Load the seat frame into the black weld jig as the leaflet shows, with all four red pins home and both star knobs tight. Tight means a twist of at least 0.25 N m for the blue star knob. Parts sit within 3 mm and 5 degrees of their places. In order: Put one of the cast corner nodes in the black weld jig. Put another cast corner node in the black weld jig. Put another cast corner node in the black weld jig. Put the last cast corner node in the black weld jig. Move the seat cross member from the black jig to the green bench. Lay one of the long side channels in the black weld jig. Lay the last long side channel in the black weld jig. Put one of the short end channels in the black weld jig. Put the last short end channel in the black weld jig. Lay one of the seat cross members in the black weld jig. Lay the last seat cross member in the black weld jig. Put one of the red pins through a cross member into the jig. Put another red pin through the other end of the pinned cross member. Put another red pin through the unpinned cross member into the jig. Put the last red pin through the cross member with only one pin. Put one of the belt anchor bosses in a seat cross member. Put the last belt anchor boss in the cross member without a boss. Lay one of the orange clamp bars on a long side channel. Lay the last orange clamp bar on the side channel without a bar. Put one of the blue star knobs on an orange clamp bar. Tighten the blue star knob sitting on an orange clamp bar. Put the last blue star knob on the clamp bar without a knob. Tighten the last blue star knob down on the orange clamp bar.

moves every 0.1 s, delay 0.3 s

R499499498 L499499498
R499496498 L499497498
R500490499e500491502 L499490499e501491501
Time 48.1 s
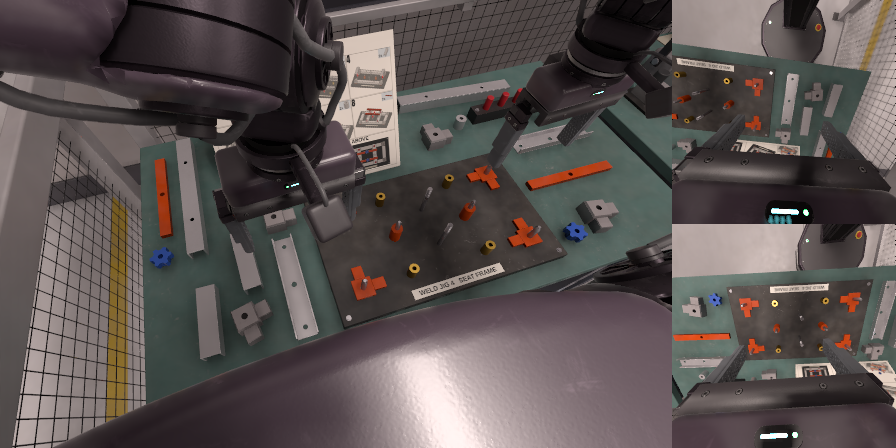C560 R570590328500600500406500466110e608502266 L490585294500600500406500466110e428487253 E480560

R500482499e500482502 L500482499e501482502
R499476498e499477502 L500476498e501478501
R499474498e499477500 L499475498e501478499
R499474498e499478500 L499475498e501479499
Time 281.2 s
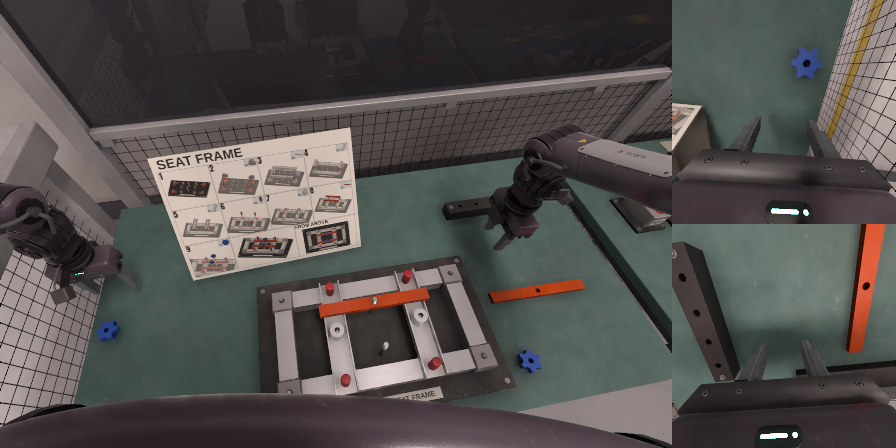C556 R597672353500600500514500401048e604562289 L378671321500600500403500476066e374558260 E503556

B499499500
B493494500
B482484500
B471474501
L505494494501500500500 B463467501
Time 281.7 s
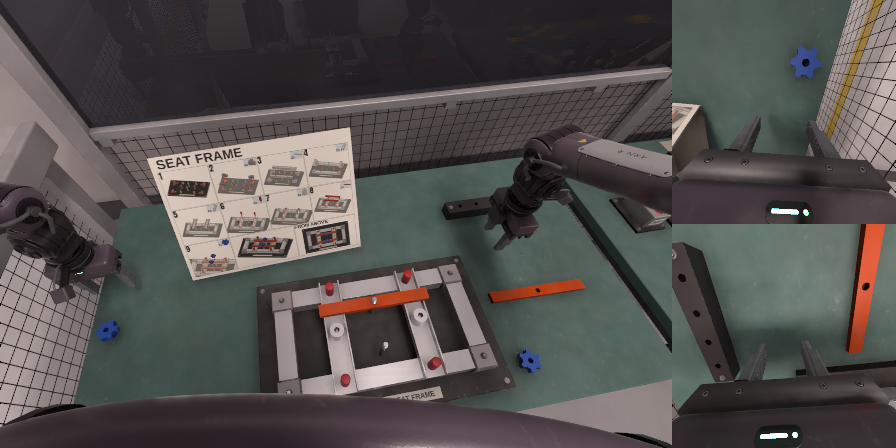C556 R598672352500600500514500401048e605562288 L379672320500600500403500476066e375558259 E503556

L504495495e503497509 B458464501
Le503500509 B458464501
B463468501
B472475501
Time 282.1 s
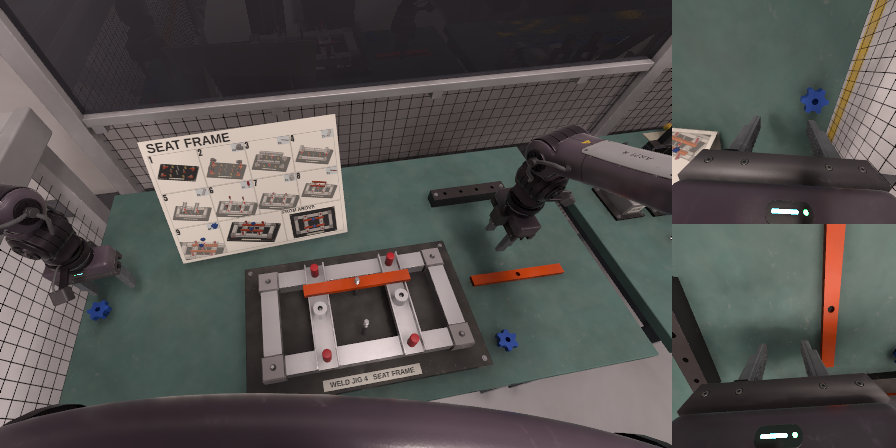C556 R598672352500600500514500401048e605562288 L379671320500600500403500476066e374557259 E503556

B482484500
hold
hold
hold
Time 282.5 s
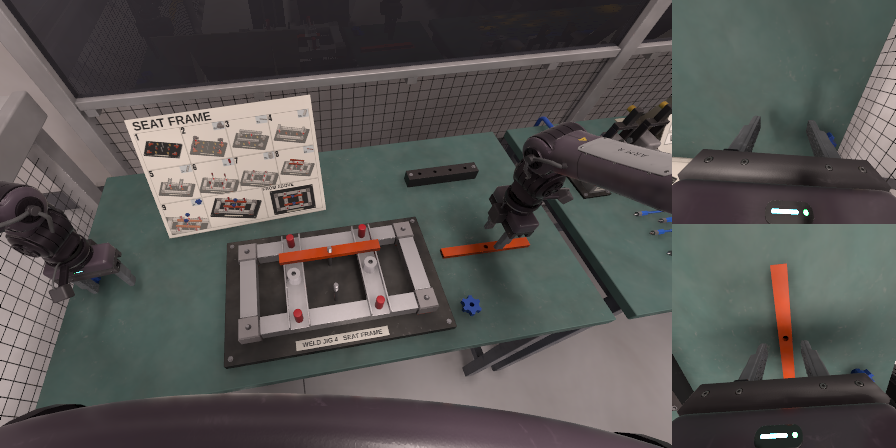C556 R597671354500600500514500401048e602562291 L377670322500600501403500476066e373557263 E503556

hold
hold
hold
hold
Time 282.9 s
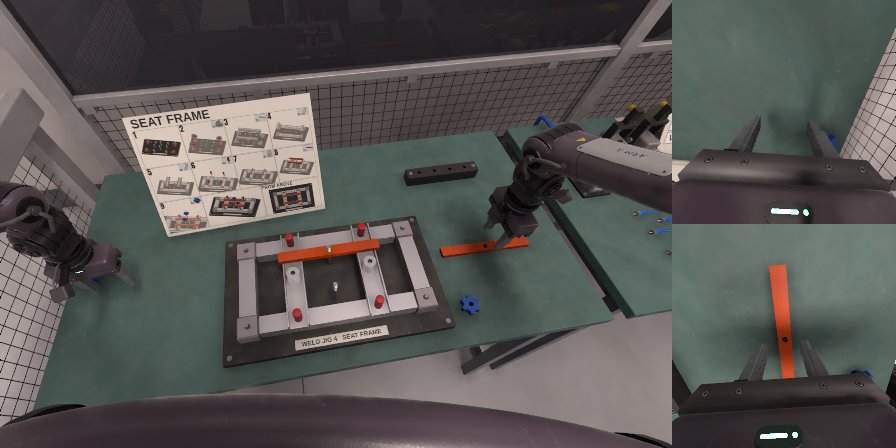C556 R597671352500600500514500401048e605562288 L379671321500600500403500476066e375557259 E503556

hold
hold
hold
R498506499
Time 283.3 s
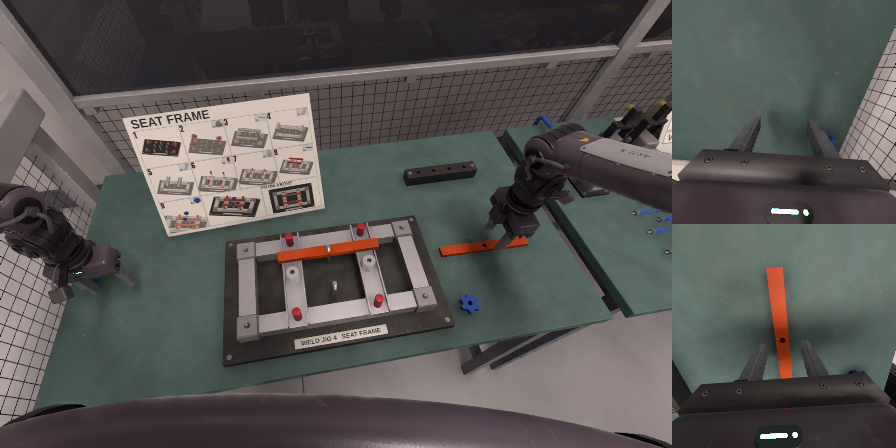C556 R597671353500600500514500401048e604562289 L378671321500600500403500476066e374557261 E503556

R497513499
R497519499
R498523500500499500500
R499521500
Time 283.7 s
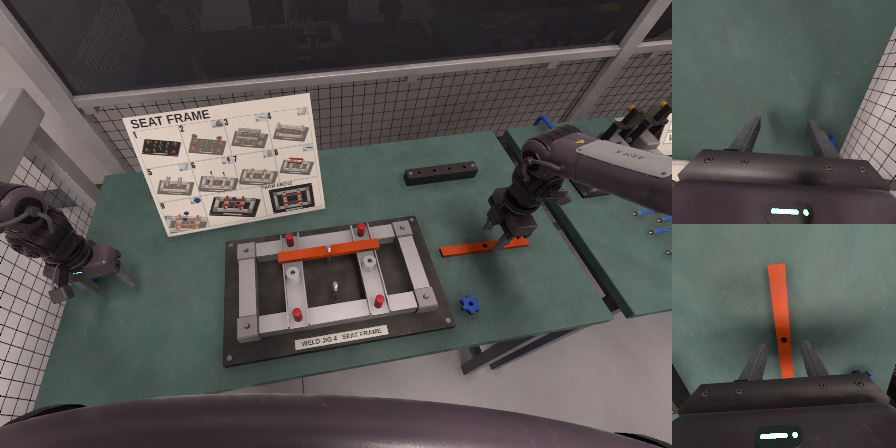C556 R596675353500600500514500401048e603564290 L378671321500600500403500476066e374557260 E503556

R499515500
hold
R501501497
R501499498
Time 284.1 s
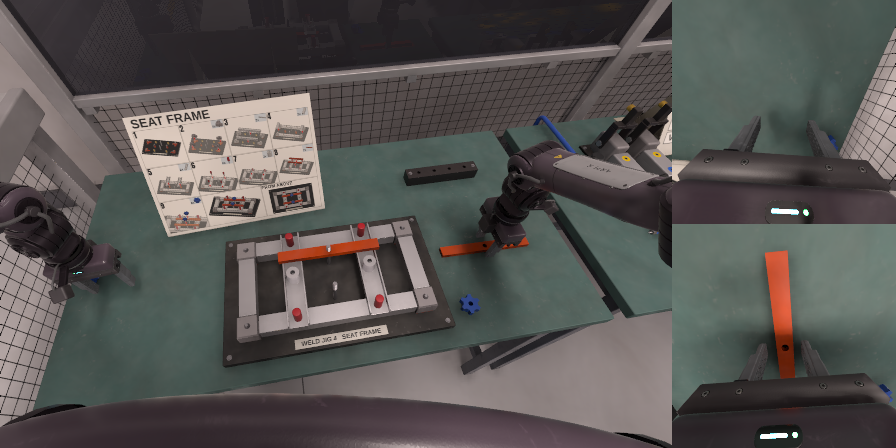C556 R596683353500600500515500401048e598570291 L378671321500600500403500476066e374557260 E503556

R501499499500500500460
R501499499500500500460
R500500498500500500460
hold
